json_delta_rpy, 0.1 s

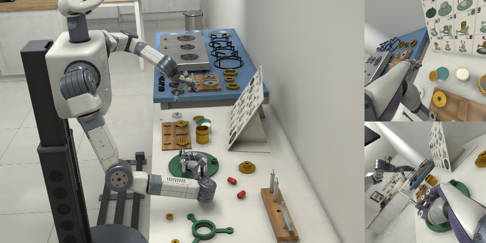R 415 -76 94, -72 69 -5, 70 72 1, 10, tips 18 34 124, 25 59 125, 5 58 125, -10 43 56, -22 42 51. L 441 356 172, 0 0 -100, -70 -71 0, 96, tips 15 28 114, 21 -122 114, 4 -123 115, -12 -122 112, -29 -119 91. Base. Camera 390 -1559 1047, 1 89 -47, 100 -4 -4

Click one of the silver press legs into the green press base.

{"right": {"position": {"x": -0.1, "y": -0.2, "z": -1.8}, "grip": 0.00}}
